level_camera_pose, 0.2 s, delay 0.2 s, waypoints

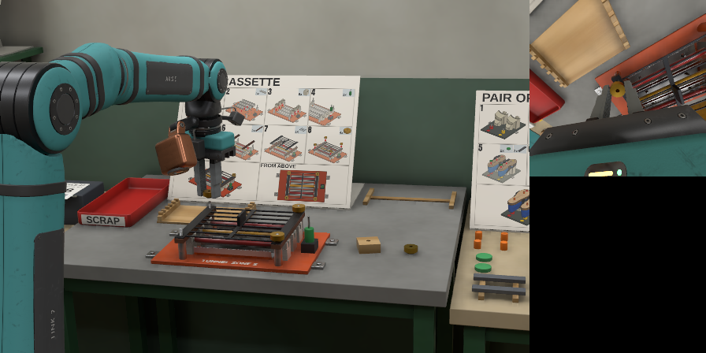R -134 508 1647, 0 100 0, 84 0 -55, 24. Camera 598, -1 28 96, 100 4 0
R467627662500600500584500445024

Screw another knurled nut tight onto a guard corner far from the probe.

R467630662500600500584500445000
